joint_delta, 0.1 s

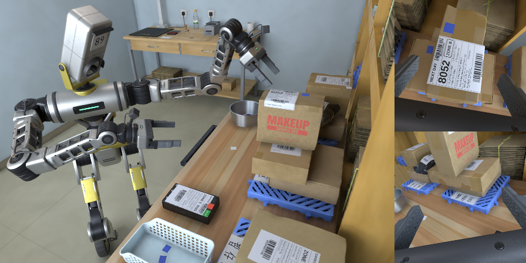R joints 79 0 -72 86 -98 29 -5, 415 272 295, 8 97 -21, 100 -9 0, 110. L joints 91 74 -32 81 -137 110 24, 396 636 421, 48 52 -71, 73 -68 0, 110. Torso joints 303. Camera 1176 141 783, -81 23 -54, 31 95 -7

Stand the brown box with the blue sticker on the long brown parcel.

L527488500507489534495500
